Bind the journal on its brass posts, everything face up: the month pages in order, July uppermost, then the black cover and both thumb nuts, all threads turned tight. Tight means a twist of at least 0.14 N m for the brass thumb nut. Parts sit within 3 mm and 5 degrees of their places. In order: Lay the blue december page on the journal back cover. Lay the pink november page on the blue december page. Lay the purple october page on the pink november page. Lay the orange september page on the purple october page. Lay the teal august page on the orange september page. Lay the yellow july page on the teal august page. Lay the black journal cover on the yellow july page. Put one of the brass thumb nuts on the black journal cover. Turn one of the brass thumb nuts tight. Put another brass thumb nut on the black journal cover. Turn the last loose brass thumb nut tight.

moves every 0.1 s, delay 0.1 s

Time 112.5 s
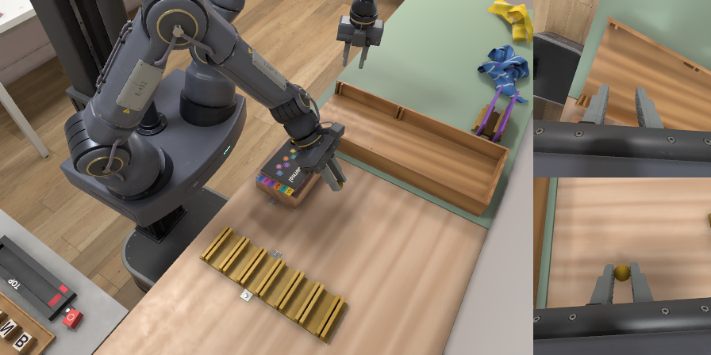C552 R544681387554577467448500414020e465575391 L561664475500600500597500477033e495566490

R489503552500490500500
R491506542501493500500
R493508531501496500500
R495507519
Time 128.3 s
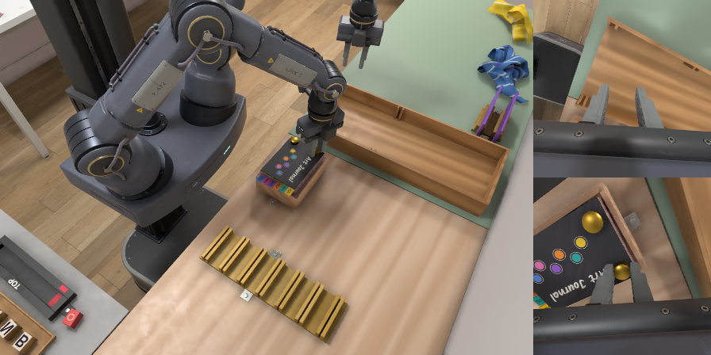C552 R533690417500600500590500544020e473584400 L561664475500600500597500477033e495566490

R499500500500554500500
R499500500500554500500
R499500500500554500500
R498500500500553500500
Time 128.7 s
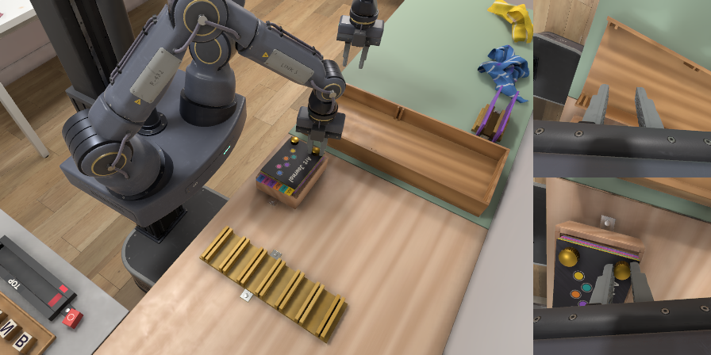C552 R533690417500600500590500456020e470586411 L561664475500600500597500477033e495566490

R498500500500553500500
R498500500500553500500
R498500500500550500500e494511525
R499500500500531500500
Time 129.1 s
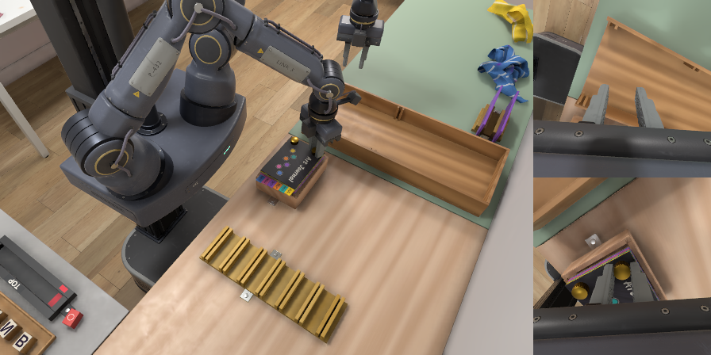C552 R533690418500600500541500409020e468588418 L561664475500600500597500477033e495566490

hold
R499500499500502500500
hold
hold
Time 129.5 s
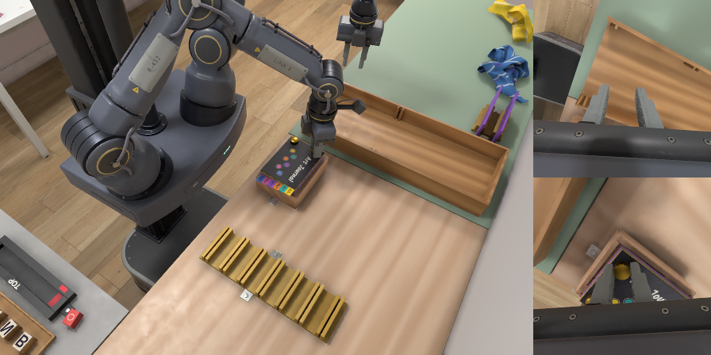C552 R533690418500600500514500401020e467590422 L561664475500600500597500477033e495566490

R499500499500499500510
R499500499500500500509
hold
hold
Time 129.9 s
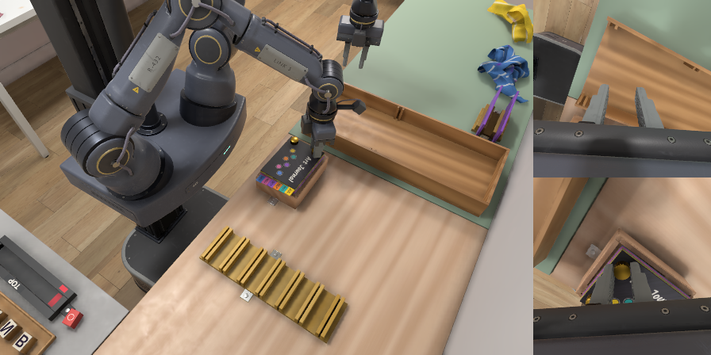C552 R533690418499600500514500401020e467590422 L561664475500600500597500477033e495566490

hold
hold
R499499501500496499500
R499499500500476500500
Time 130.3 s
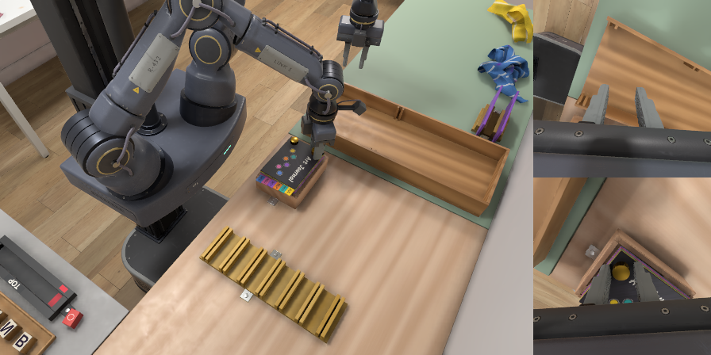C552 R533690417500600499515500401029e467590422 L561664475500600500597500477033e495566490

R498499500500455500500
R499499500500446500500
R499499500500444500500
R499499500500444500500
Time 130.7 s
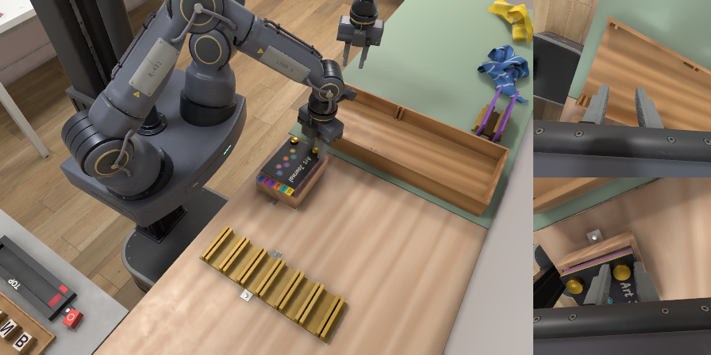C552 R533690418500600499579499438029e469587415 L561664475500600500597500477033e495566490

R499499500501442500500
R499499500500444500500
R498499499500444500500
R498499500500443500500
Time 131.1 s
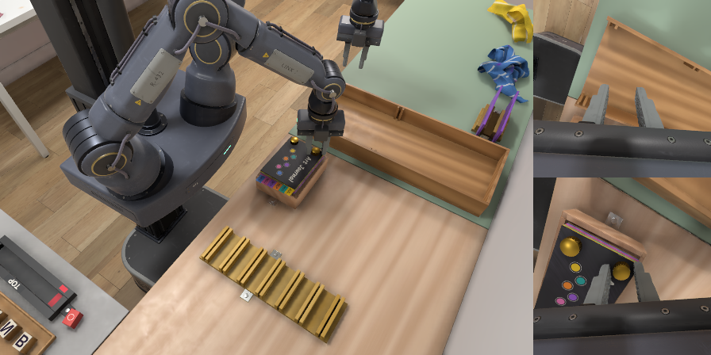C552 R533690418500600499600500508029e471585407 L561664475500600500597500477033e495566490

R499499499500442500500
R499500500500443500500
R499500500500444500500
R499499500500444500500
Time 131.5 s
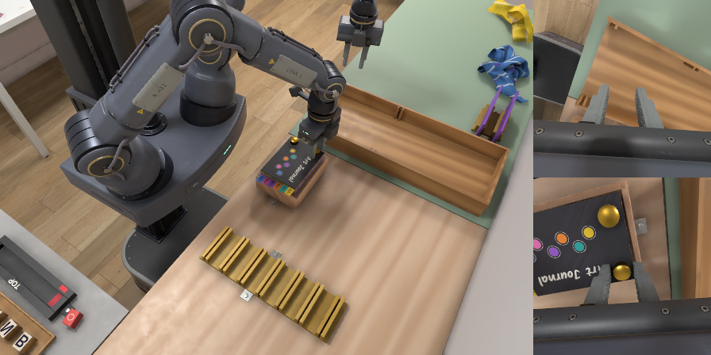C552 R533690418501600500558500581029e473584398 L561664475500600500597500477033e495566490

R498499500500445500500
R499499500500444500500
R499499499500443500500
R498500499500443501500
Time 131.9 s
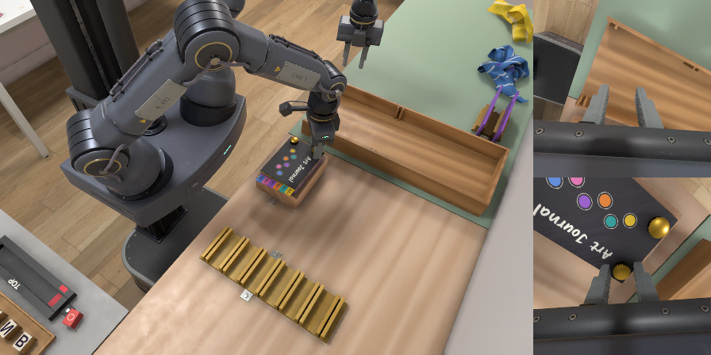C552 R534690418501600500479500598029e476586389 L561664475500600500597500477033e495566490

R498500500500443501500
R499499500500443500500
R499499500500444499500
R498500500500444500500
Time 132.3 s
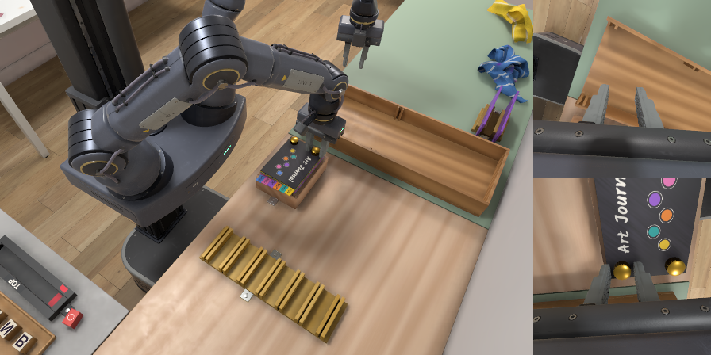C552 R533690418500600500412500548029e479589381 L561664475500600500597500477033e495566490

R498500499500443500500
R499499499500443500500
R499499500500444500500
R499499500500443500500
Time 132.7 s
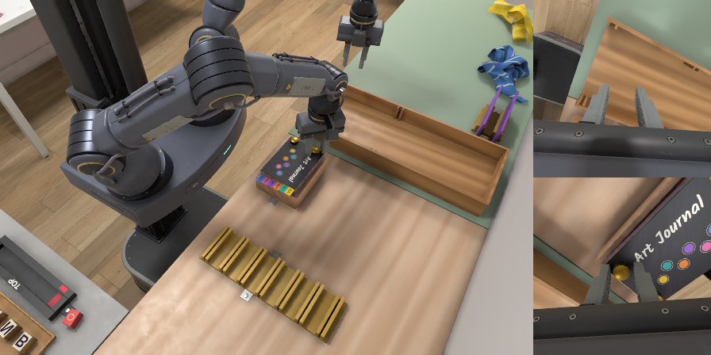C552 R533690418499600500410499456029e482594372 L561664475500600500597500477033e495566490

R499499500500443500500
R499500500500443500500
R499500499500444500500
R499499499500444500500
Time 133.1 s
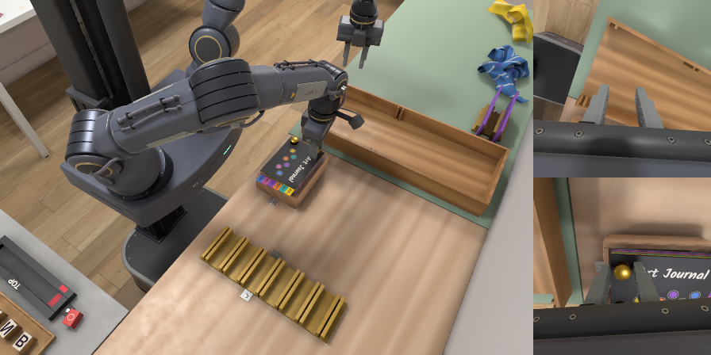C552 R533690418500600499464499407029e484597368 L561664475500600500597500477033e495566490

R499499500501443500500
R499499500500443500500
R499500500500447500471
R498500500500466500500
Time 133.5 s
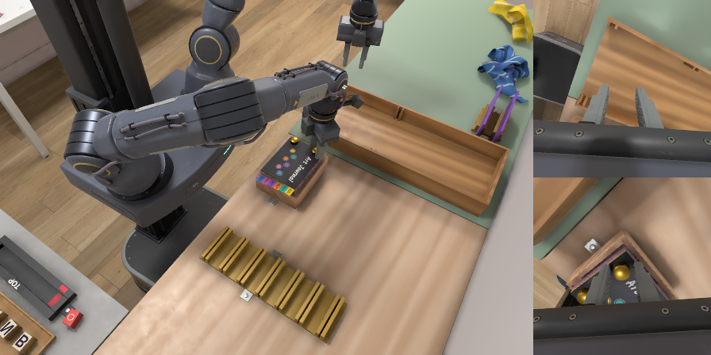C552 R533690418500600499546499411029e486602363 L561664475500600500597500477033e495566490

hold
R498499500500498500500
R499499500
hold
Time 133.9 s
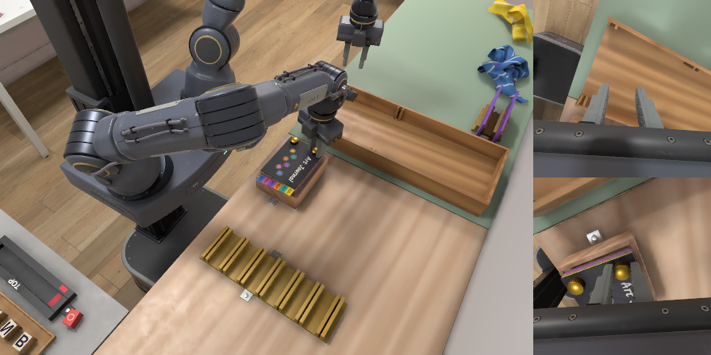C552 R533690418500600499562499422021e486604362 L561664475500600500597500477033e495566490

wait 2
R499499500500522500500
R499499500500544500500
R499499500500551500500
R498499500500551500500
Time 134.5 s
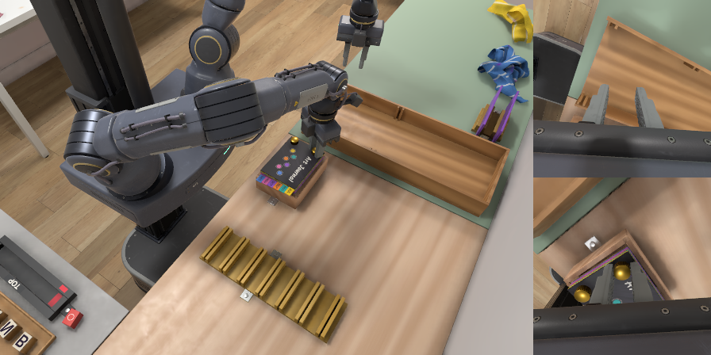C552 R533690418500600499534500406021e486602363 L561664475500600500597500477033e495566490

R498499500500552500500
R499499500500553500500
R499499500500553500500
R499499500500553500500
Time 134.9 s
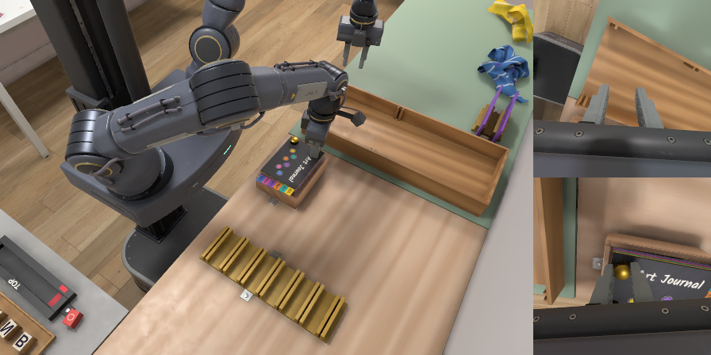C552 R533690418499600500449499414021e483596369 L561664475500600500597500477033e495566490

R499499500500552500500
R499499500500551500500
R499499500500552500500
R499499500500553500500
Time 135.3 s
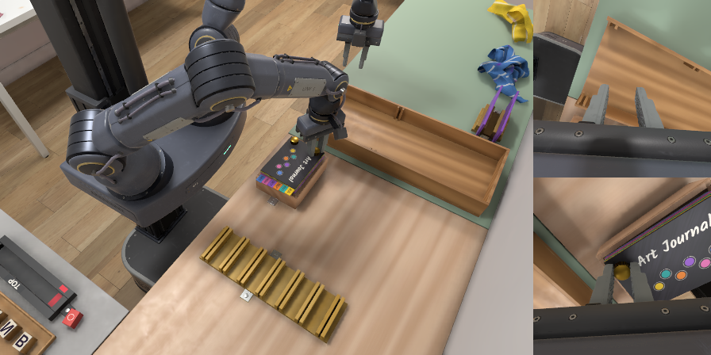C552 R533690418499600500403499474021e481592375 L561664475500600500597500477033e495566490

R499499500499552500500
R499499500500552500500
R499499499500552500500
R499499499500552500500
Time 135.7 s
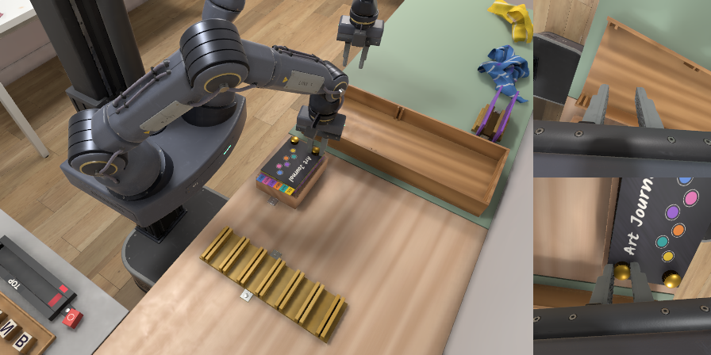C552 R534690418500600501409499542021e479589380 L561664475500600500597500477033e495566490

R498499499500552500500
R498499500500552500500
R498499500500553500500
R499499500500552501500
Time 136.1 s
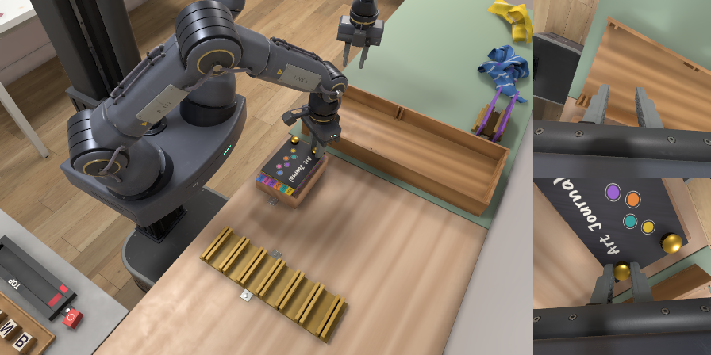C552 R534690418501600501474500597021e476585390 L561664475500600500597500477033e495566490

R499499499500552501500
R498499500500552500500
R498499499500553500500
R498499499500554500500
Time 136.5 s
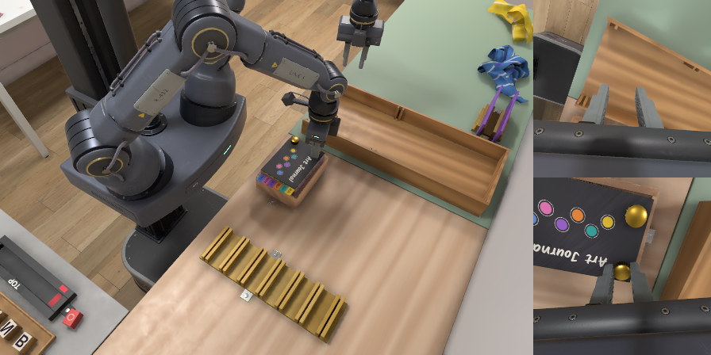C552 R534690418500600500549500587021e474584398 L561664475500600500597500477033e495566490

R498499499500554500500
R498500500500549500500
R498499500500530500500
R498499500500511500500
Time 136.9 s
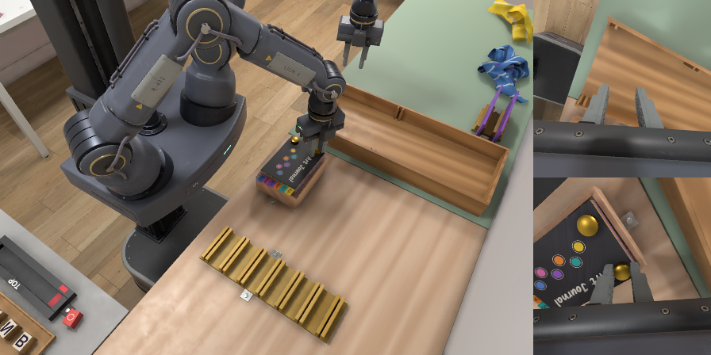C552 R534690418500600500593500537021e472585404 L561664475500600500597500477033e495566490

hold
hold
R499499500500501500513
hold
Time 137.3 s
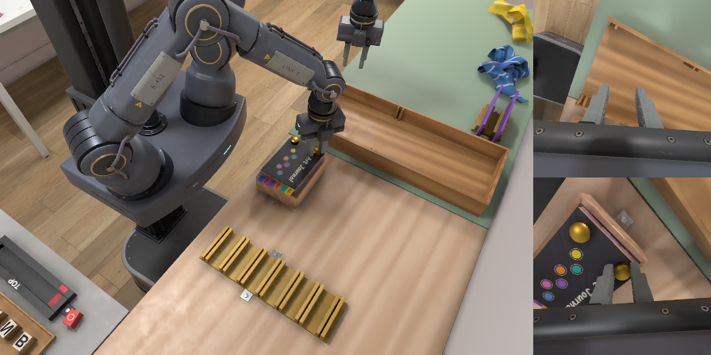C552 R534690418501600500596499529021e471585405 L561664475500600500597500477033e495566490

hold
hold
R499499499
R499494499
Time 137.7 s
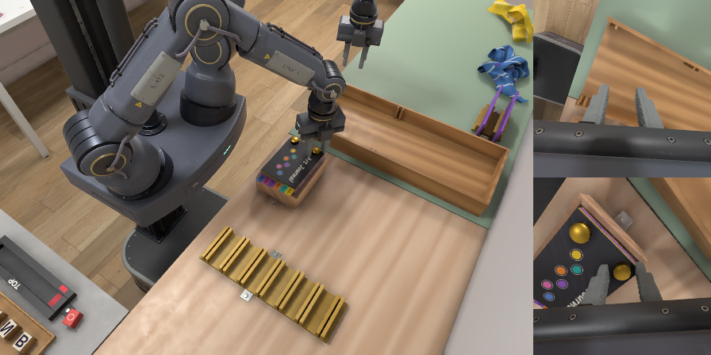C552 R534690418500600500596500528034e472585405 L561664475500600500597500477033e495566490

R498486499
R496475499
R494468498500500500537
R490462497
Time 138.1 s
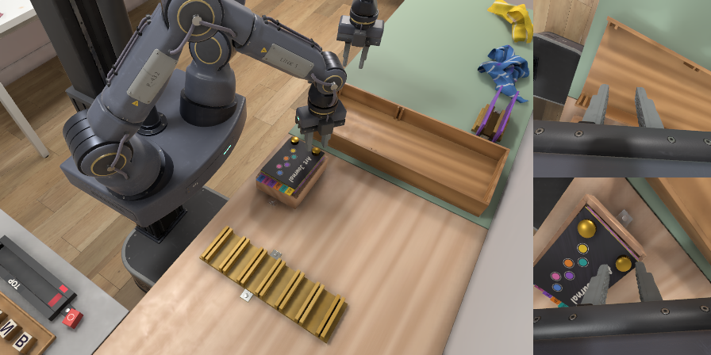C552 R533683417501600500596499528034e469582404 L561664475500600500597500477033e495566490

R487462496
R486465496
R488470497
R491480498
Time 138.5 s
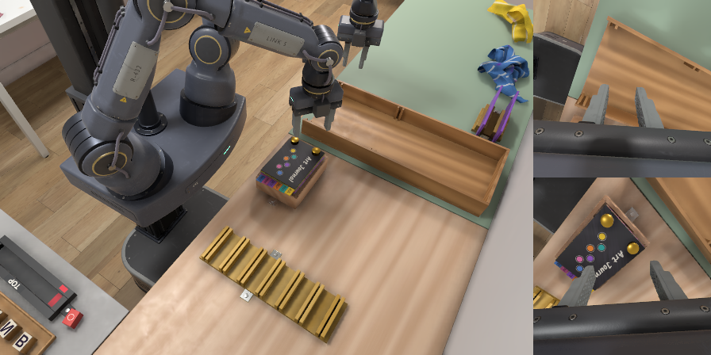C552 R528668416501600500596499528071e460574401 L561664475500600500597500477033e495566490

R494487498
hold
hold
hold
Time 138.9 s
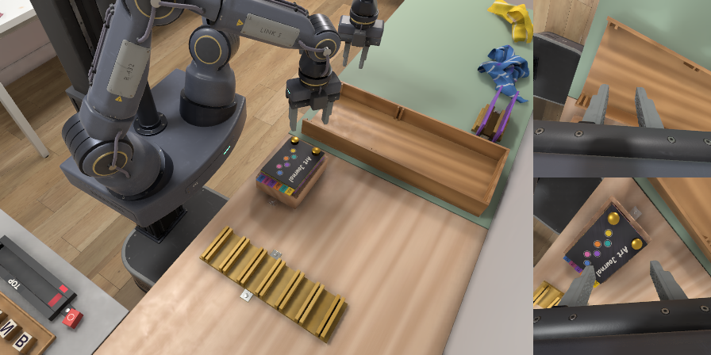C552 R526663415501600500596500528071e456572399 L561664475500600500597500477033e495566490

R499499500
hold
hold
hold
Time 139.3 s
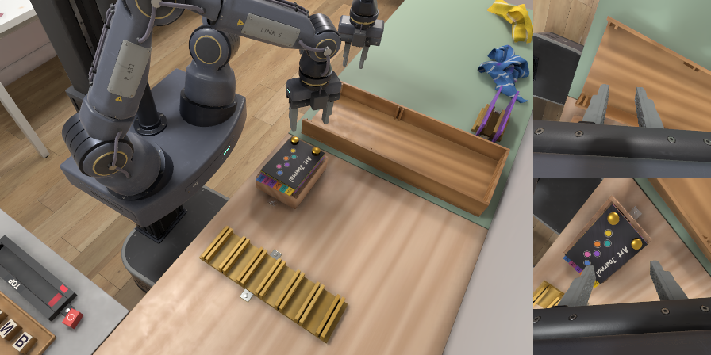C552 R526663416500600500596500528071e456572400 L561664475500600500597500477033e495566490

hold
hold
hold
hold
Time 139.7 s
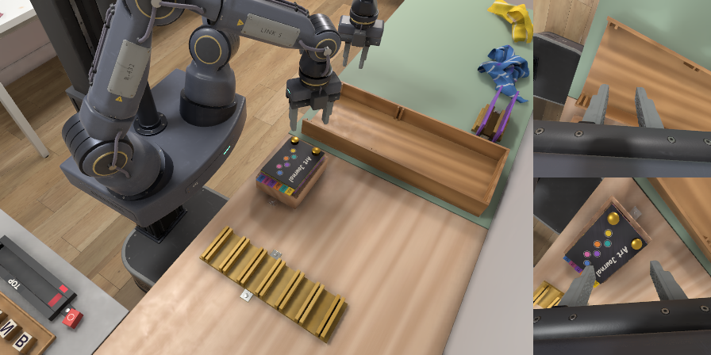C552 R526663416500600500596500528071e456572400 L561664475500600500597500477033e495566490

done
